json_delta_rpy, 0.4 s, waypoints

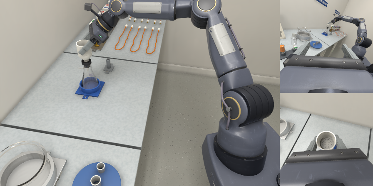R 519 -656 227, 73 -2 -68, -3 -100 0, 56. L 423 181 261, 15 -99 -7, -96 -16 24, 110. Camera 494 124 664, -21 -71 -67, -97 26 4

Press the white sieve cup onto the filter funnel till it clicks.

{"right": {"position": {"x": 0.5, "y": -0.3, "z": -2.0}, "grip": 0.78}, "left": {"position": {"x": 0.1, "y": 0.1, "z": -0.3}}}
